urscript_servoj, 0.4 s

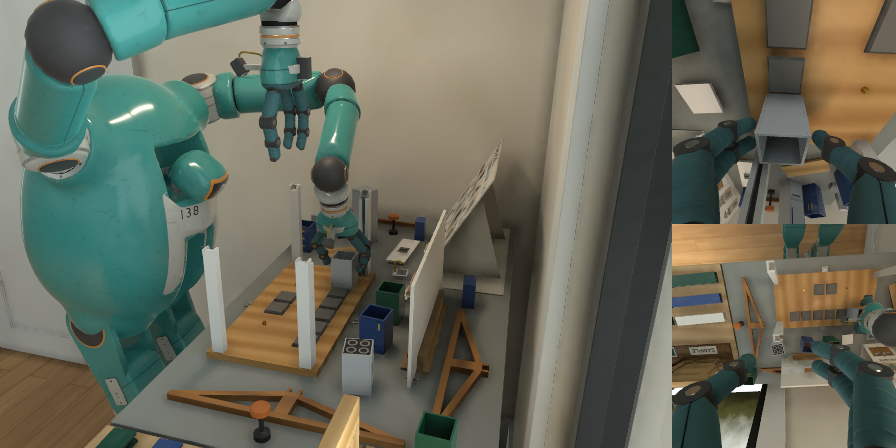R joints 120 64 -78 98 -60 101 152, 409 -160 386, 0 0 -100, 0 100 0, 61, tips 0 -40 146, 12 39 147, -12 39 147. L joints 97 39 -99 101 -92 84 -98, 412 133 59, 1 34 -94, -100 1 -1, 61, tips 0 40 145, 12 -38 146, -12 -38 146. Torso joints 486. Base. Camera 759 -970 584, -29 89 -35, 95 31 -1
servoj([2.0943, 1.1230, -1.3670, 1.7029, -1.0446, 1.7550, 2.6501]) # right
rq_move(131) # right
set_thumb([0.000, -0.040, 0.146]) # right
set_index([0.012, 0.039, 0.147]) # right
set_middle([-0.012, 0.039, 0.147]) # right
servoj([1.6979, 0.6802, -1.7298, 1.7704, -1.6088, 1.4603, -1.7148]) # left
rq_move(132) # left
set_thumb([0.000, 0.040, 0.145]) # left
set_index([0.012, -0.038, 0.146]) # left
set_middle([-0.012, -0.038, 0.146]) # left
set_torso([0.486])
set_base([0.000, 0.000, 0.0000])

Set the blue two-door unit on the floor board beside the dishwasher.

rq_move(130) # right
servoj([1.7283, 0.7017, -1.7097, 1.7904, -1.5775, 1.4861, -1.7208]) # left
rq_move(131) # left
set_thumb([0.000, 0.039, 0.145]) # left
set_base([0.000, 0.000, 0.0001])
